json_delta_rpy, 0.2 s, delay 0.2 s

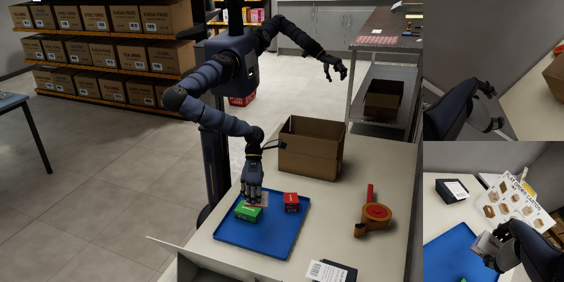R 348 -556 961, 0 0 -100, 28 -96 0, 39, tips 17 19 124, 21 73 125, 4 72 125, -12 71 122, -27 70 109. L 461 302 1111, 33 -9 -94, -91 24 -34, 50, tips 15 -14 125, 24 -79 125, 6 -79 125, -10 -40 66, -21 -39 60. Base. Camera 723 -1507 1786, -43 76 -49, 89 45 -9

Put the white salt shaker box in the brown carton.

{"right": {"position": {"x": 17.3, "y": 41.1, "z": 20.0}, "rotation": {"roll": -0.3, "pitch": 0.4, "yaw": 6.0}, "grip": 0.25, "thumb": {"thumb_x": -1.0, "thumb_y": -0.2, "thumb_z": 0.3}}, "left": {"grip": 0.53}}
